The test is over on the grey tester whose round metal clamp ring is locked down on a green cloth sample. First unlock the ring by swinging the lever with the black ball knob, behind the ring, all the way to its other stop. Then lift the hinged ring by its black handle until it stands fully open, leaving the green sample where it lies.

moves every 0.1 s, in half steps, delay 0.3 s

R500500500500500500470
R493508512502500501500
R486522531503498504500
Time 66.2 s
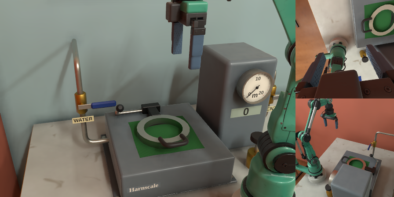C527 R516544373500600500475500597076

R477538553505498507500
R467552571511498510500
R462560581513496514500
R458562584514494516500
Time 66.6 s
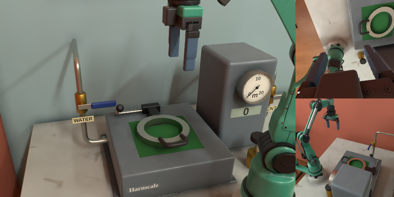C527 R514547378498600501474498597057

R458562584516494517500
R457562586518494518500
R456564588519494519500
R456564583519494519500
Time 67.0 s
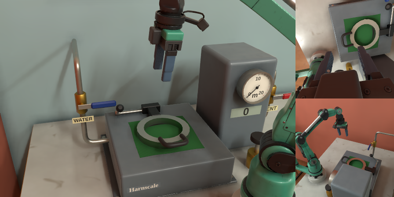C527 R505560395488599510472487595046

R454566582519494519500
R453568581519494519500
R453568577518494518500
R453570572516494517500
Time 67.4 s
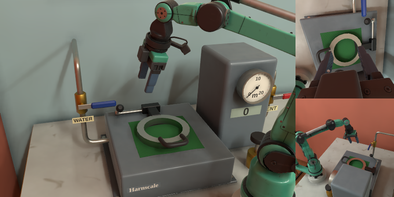C527 R496574413474594522471471591046

R455570564512496515500
R455568555510496512500
R460564542507498508500
R466556530504498505500
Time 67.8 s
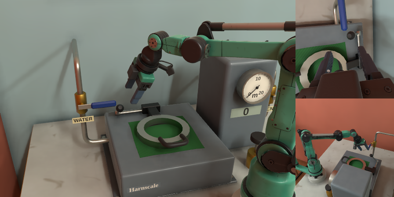C527 R486589429461587531472456585046

R474546523503500504500
R481534515
R489522508
hold
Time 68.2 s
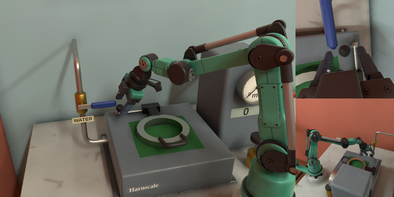C527 R478602438456583534472451583046

hold
R500500500500500500460
R500500500500500500460
R500500500500500500460
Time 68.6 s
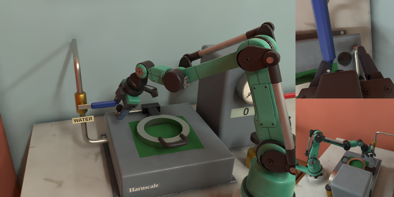C527 R477606439455582535473451583046

R500500500500500500469
hold
R499494506498500499500
R498488512496502495500
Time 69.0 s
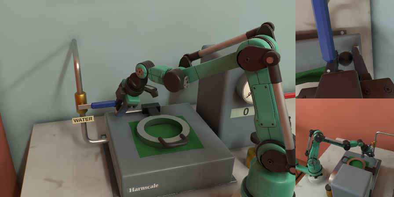C527 R477606439455582535473451583024

R496482520492504494500
R493478530492504494500
R491478538489504494500
R492482541489504494500
R491490538490504493500
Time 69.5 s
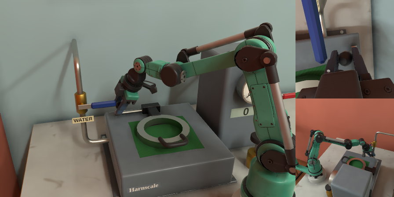C527 R476604441458585531473456585024

R491496538494502495500
R492500537497502496500
R494502529501502498522
R496502520
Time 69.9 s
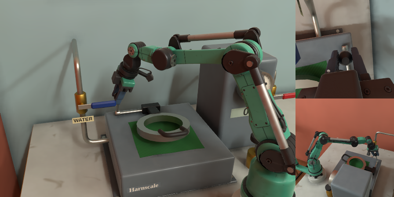C527 R475600448464590523474466590023

R498502512506500501500
hold
hold
hold
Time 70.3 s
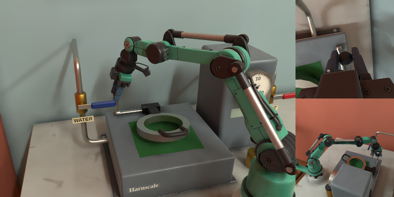C527 R474600452467592519474472592024

hold
hold
R507476495
R518454487503500499500
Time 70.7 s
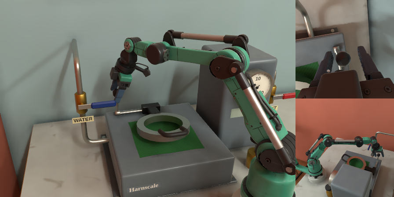C527 R473600453467592521474469592046

R533444468506502497500
R543442448511504497500
R552450432516506495500
R557462422519508494500
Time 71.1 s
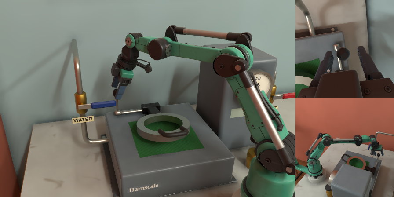C527 R475595452467592522474468591046

R557476417520508492500
R558484415522510493500
R559494414524510492500
R560502412525510491500
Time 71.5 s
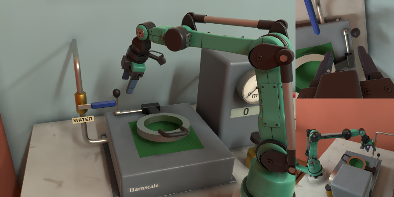C527 R486585438471590534476459588046

R559510414523510492500
R561516415523510492500
R559528418523510492500
R556536423520508492500
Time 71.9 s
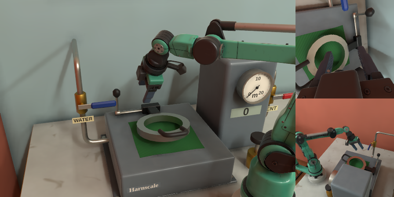C527 R498583420479584551480446581046

R551548437516506495500
R541554456512506495500
R524554488509504496500
R509548516
